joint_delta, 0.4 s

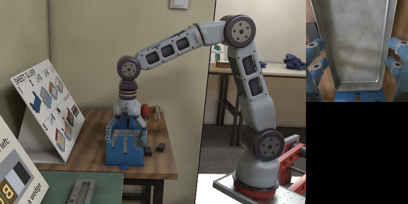R joints 31 16 100 1 63 7, 754 -262 40, 0 2 -100, 79 -62 -1, 100, tips 18 -60 147, 18 57 147, -18 57 147, -18 -59 147. Torso joints 150. Base. Camera 1342 547 454, -63 -73 -27, -76 64 5

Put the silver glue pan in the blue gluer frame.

R500502503500494500505t500497500i500503500m500503500r500497500
